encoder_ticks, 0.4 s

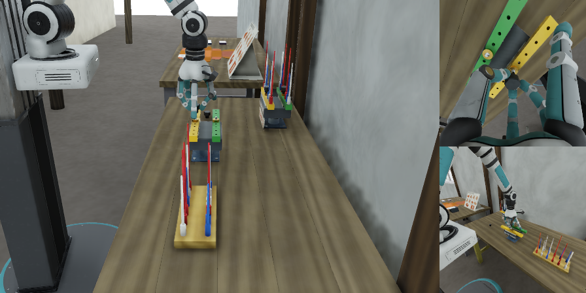R joints 16 23 121 0 36 -169, 489 -119 174, 0 0 -100, -89 46 1, 23, tips 0 -21 147, 99 -32 141, 11 15 147, -11 16 146, -96 -31 142. Torso joints 714. Base. Camera 360 -1269 561, 16 89 -42, 98 -17 2
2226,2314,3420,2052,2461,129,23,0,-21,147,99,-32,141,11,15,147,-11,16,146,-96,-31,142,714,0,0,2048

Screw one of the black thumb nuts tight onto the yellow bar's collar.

2228,2321,3419,2048,2454,126,9,0,-16,144,102,-33,138,8,11,145,-9,13,145,-96,-31,141,714,0,0,2048
